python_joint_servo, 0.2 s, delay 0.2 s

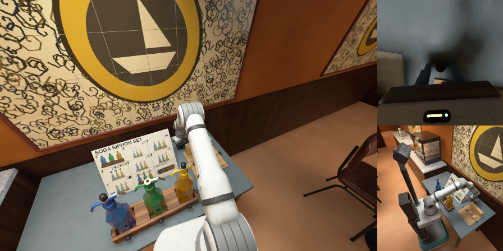R joints 2 64 77 0 39 -25, 700 -17 759, 1 0 -100, 40 -92 0, 44. Torso joints 538. Base. Camera 5 126 1578, 73 -21 -65, -28 -96 0
arm.servo_j([0.027, 1.123, 1.341, -0.002, 0.672, -0.440])
arm.gripper.move(0.044)
torso.move(0.538)
base.move(0.000, 0.000, 0.000)

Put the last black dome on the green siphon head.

arm.servo_j([0.026, 1.124, 1.340, -0.002, 0.671, -0.440])
arm.gripper.move(0.014)
